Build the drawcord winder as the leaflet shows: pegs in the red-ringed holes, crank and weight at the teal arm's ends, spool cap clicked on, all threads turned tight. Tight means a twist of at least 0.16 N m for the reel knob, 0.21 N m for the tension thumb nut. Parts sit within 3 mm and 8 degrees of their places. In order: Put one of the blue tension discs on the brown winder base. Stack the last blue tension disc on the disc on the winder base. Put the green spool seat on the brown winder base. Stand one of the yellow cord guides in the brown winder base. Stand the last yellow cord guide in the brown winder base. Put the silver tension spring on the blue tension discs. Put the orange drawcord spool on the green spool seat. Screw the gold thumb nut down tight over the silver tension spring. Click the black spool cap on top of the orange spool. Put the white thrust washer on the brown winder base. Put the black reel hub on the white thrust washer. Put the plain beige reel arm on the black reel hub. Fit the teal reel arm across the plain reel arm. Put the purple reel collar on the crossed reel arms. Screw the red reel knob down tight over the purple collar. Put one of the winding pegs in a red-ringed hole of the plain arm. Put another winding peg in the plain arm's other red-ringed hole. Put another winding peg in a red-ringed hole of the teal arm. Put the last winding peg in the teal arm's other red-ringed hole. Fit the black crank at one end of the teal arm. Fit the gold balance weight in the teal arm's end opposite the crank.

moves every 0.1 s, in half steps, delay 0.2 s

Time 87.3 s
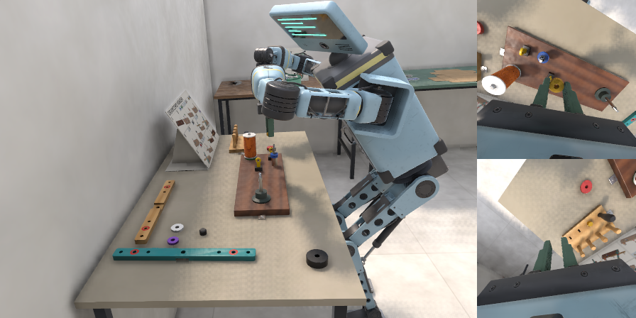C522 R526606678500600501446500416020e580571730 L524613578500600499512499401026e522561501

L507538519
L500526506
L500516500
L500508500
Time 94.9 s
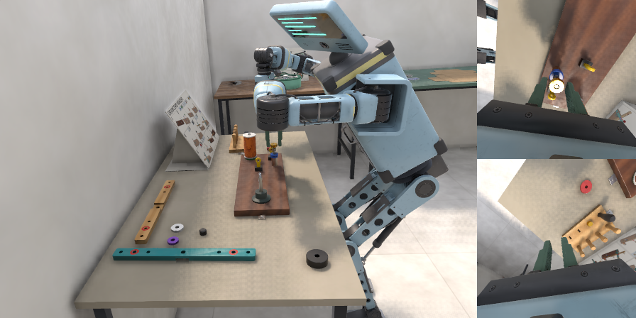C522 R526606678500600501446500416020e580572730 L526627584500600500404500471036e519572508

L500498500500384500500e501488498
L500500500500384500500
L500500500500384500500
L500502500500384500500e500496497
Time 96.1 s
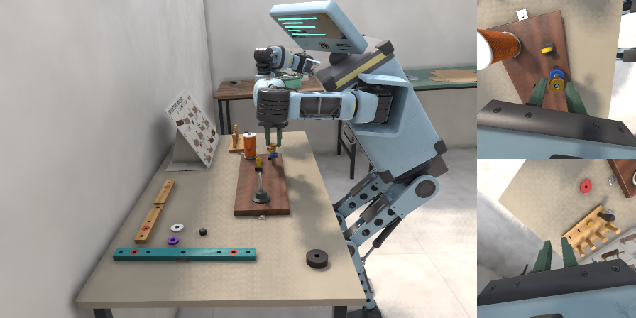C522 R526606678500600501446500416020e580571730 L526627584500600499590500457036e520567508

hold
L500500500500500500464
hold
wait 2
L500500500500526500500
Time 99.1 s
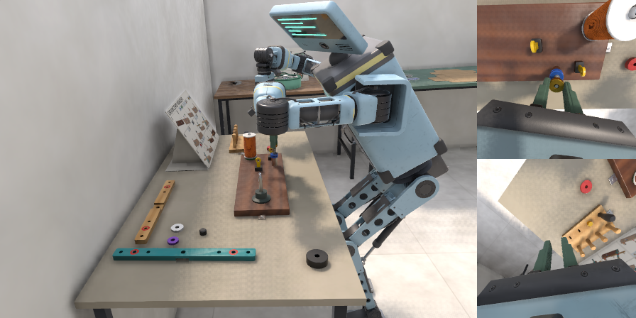C522 R526605678500600501446500416020e580571730 L526627584500600500550500586026e519576508

L500500500500616500500
L500500500500590500500
L500500500500542500500
hold
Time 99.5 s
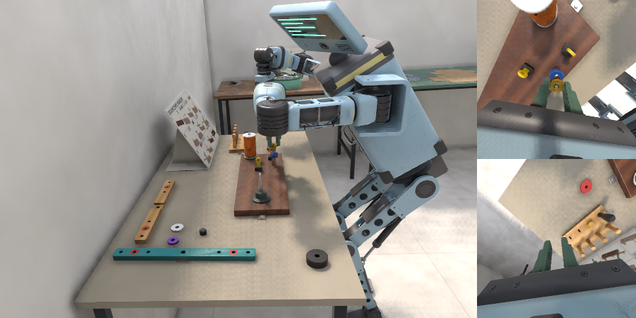C522 R526605678500600501446500416020e580571730 L526627584500600500598500518026e519577508

hold
L500500500500500500510
hold
hold
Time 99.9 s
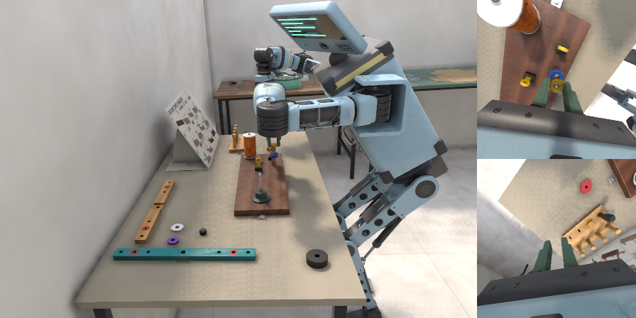C522 R526605678500600501446500416020e580571730 L526627584500600500600500508026e519577508

hold
L500500500500492500500
L500500500500452500500e500492500
L500500500500408500500
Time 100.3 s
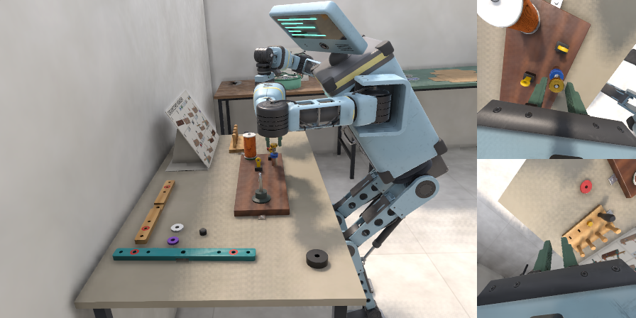C522 R526606678500600501446500416020e580571730 L526627584500600500600500509036e519577508

L500500500500386500500
L500500500500384500500e500494500
L500500500500384500500
L500500500500384500500
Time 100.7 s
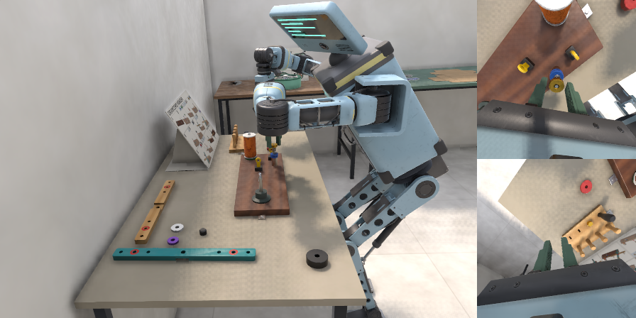C522 R526605678500600501446500416020e580572730 L526627584500600500571500570036e519575507

L500500500500384500500e500492500
L500500500500384500500
L500500500500386500500
L500500500500386500500e500494500
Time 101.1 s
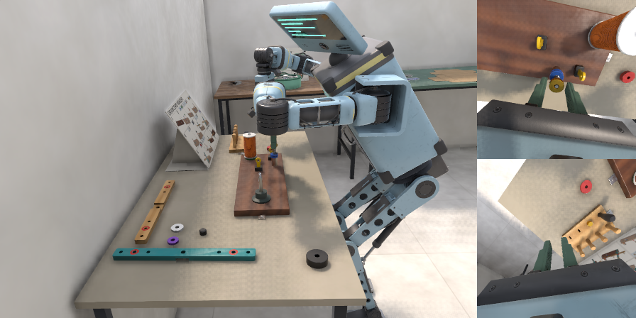C522 R526606678500600501446500416020e580572730 L526627584500600500490500600036e519574507

L500500500500384500500
L500500500500384500500
L500500500500384500500e500494503
L500500500500384500500
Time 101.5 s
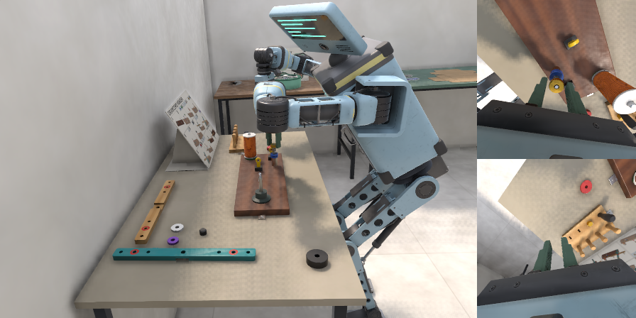C522 R526606678500600501446500416020e580572730 L526627584499600500417500556036e519574507

L500500500500384500500e502488501
L500500500500384500500
L500500500500384500500
L500502500501384498500e500496500
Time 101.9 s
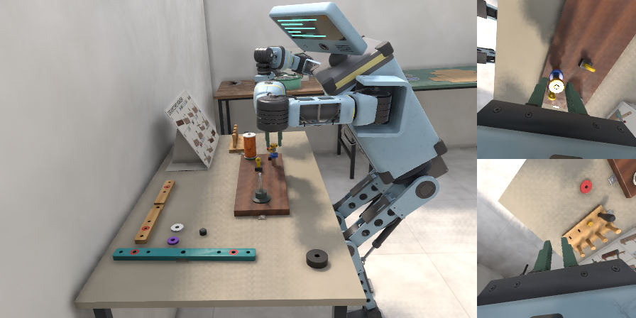C522 R526605678499600501446500416020e580571730 L526627584499600500404499471036e519571508

L500498500500386500500
L500498500500386500500
L500498500502384501500e503486497
L500502500500384500500
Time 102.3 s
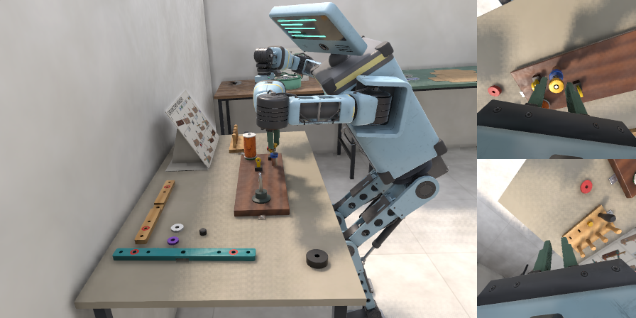C522 R526605678500600501446500416020e580572730 L526627584500600500462499408036e519571508

L500502500500384500500
L500502500500384500500e500492500
L500498500500384500500
L500498500500392500500
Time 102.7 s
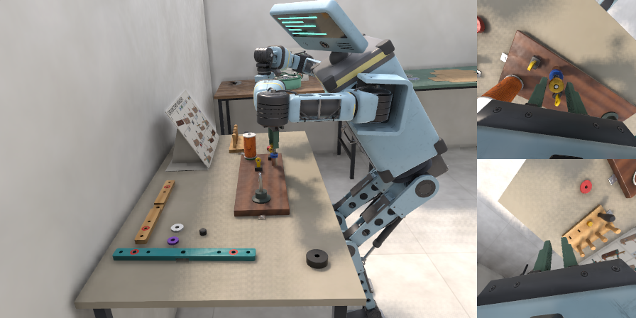C522 R526606678500600501446500416020e580571730 L526627584500600500548500412036e520568508

L500498500502434501500
hold
L500500500500496500500
hold
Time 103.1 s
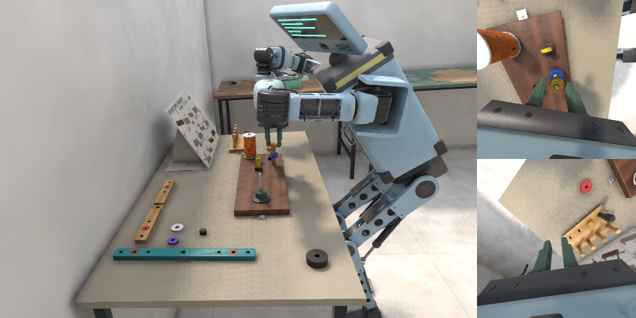C522 R526605678500600501446500416020e580572730 L526627584499600500590501457036e520568508

L500500500
L500500500500502500464
hold
hold
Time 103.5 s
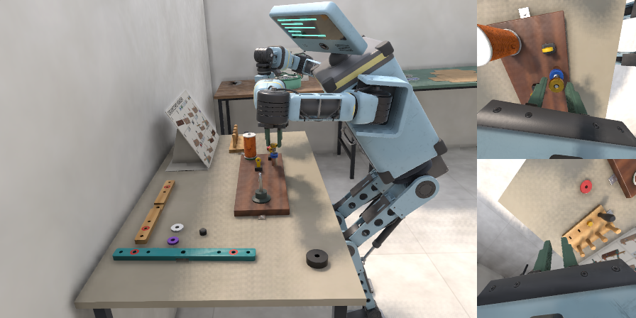C522 R526606678500600501446500416020e580572730 L526627584499600500591500458036e520568508

hold
L500500500500508500500
L500500500500548500500e500500500
L500500500500592500500
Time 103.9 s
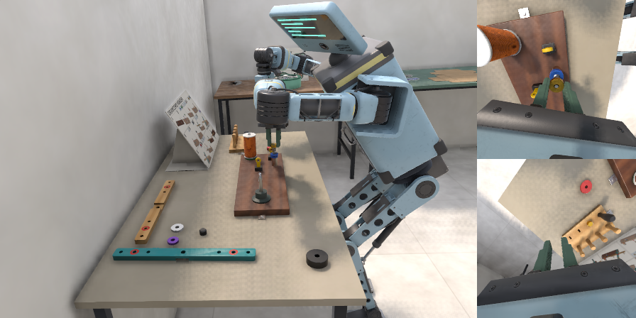C522 R526606678500600501446500416020e580572730 L526627584499600500590500456026e520568508

L500500500500612500500
L500500500500616500500e500504500
L500500500500616500500
L500500500500616500500
